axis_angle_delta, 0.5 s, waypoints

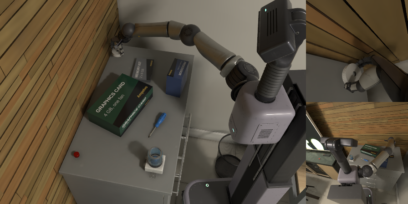R 579 -567 60, 0 0 -100, 63 -78 0, 51, tips 12 8 105, 20 71 105, 5 71 105, -8 34 49. Base. Camera 464 620 1048, -4 -64 -76, -100 5 1

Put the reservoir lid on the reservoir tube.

position: -6.0 4.5 7.2; rotation: 0.49 0.82 0.29 0.1; gripper: 3.6; thumb: 0.2 1.6 -0.1; index: -0.1 -1.0 -0.1; middle: 0.0 -0.8 -0.1; ring: 0.0 0.2 -0.3
base: 0.0 0.0 0.0
